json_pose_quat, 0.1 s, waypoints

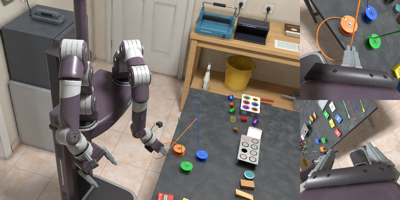R 288 -398 1106, 43 27 -86, -24 -88 -40, 94. L 372 47 852, 52 40 -76, 78 -57 24, 2. Base. Camera 722 -1111 2082, -29 74 -60, 90 42 8
{"right": {"position": [0.288, -0.398, 1.106], "rotation": [0.177, -0.950, 0.165, -0.198], "gripper": 0.094}, "left": {"position": [0.372, 0.047, 0.852], "rotation": [0.048, -0.817, -0.459, -0.345], "gripper": 0.002}, "base": [0.000, 0.000, 0.000]}

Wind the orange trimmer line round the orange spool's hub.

{"right": {"position": [0.288, -0.398, 1.107], "rotation": [0.175, -0.951, 0.161, -0.198]}, "left": {"position": [0.391, 0.057, 0.844], "rotation": [-0.004, -0.809, -0.464, -0.361], "gripper": 0.005}}
